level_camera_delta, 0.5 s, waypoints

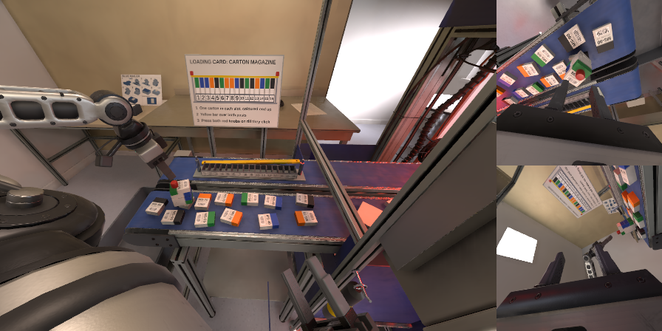R 90 318 111, -41 -26 88, -47 88 4, 57. L -241 316 376, 18 97 18, -71 0 71, 40. Base. Head 36 38. Camera 1372, 0 61 79, 100 0 0

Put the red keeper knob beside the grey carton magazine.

L502547504 B500500500 E500500
